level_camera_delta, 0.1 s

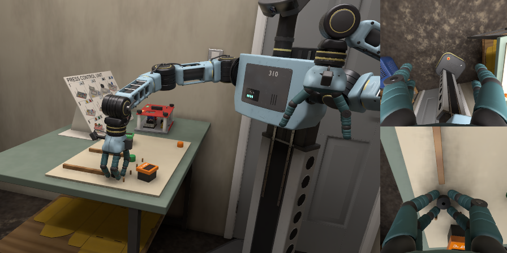R -205 412 803, 0 100 0, 27 0 96, 14, tips 19 -15 131, 19 15 131, -19 14 131, -19 -15 131. L 298 146 596, 0 100 0, -90 0 43, 112, tips 19 66 131, 19 -66 131, -19 -66 131, -19 66 131. Base. Camera 1237, 3 28 96, 100 -9 0

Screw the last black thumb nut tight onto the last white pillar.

R500500500500500500491t500505500i500495500m500494500r500505500 L500500500 B500500500
